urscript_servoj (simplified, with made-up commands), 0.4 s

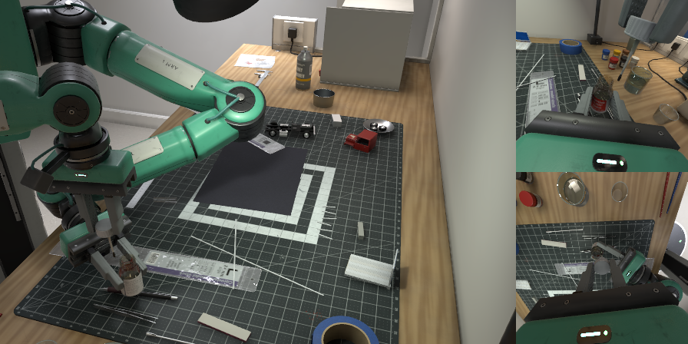R joints 99 -5 -93 77 -79 85 -62, 539 178 946, -2 5 -100, -60 -80 -3, 29. L joints 70 41 -109 129 -10 -107 -69, 539 199 830, 91 28 -30, 30 -95 1, 35. Torso joints 547. Camera 1121 107 1388, -73 42 -54, 49 87 1
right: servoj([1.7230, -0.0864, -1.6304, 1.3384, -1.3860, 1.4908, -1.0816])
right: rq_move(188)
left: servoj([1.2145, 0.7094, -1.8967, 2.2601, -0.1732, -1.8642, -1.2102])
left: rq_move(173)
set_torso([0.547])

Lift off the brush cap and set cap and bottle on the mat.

right: servoj([1.6032, 0.1526, -1.5620, 1.6148, -1.3604, 1.2297, -0.8258])
right: rq_move(206)
left: servoj([1.2257, 0.8758, -1.9072, 2.2985, -0.1732, -1.8482, -1.1694])
left: rq_move(190)
set_torso([0.546])
